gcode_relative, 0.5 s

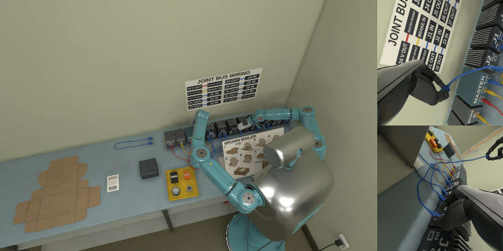R 540 -206 86, 20 -9 -98, 41 91 0, 3, tips 16 34 124, 16 59 125, 7 45 63. L 689 91 267, 26 28 -92, -73 68 0, 3, tips 16 -34 124, 17 -59 125, 6 -45 62. Base. Camera -174 647 1492, 55 -32 -78, -55 -83 -5

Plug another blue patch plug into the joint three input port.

T1 G91 G1 X-4.3 Y-1.0 Z-10.1 A0.0 B0.0 C2.9 S0.0
T2 G91 G1 X0.7 Y-2.7 Z-0.6 A0.0 B-0.4 C0.5 S0.0
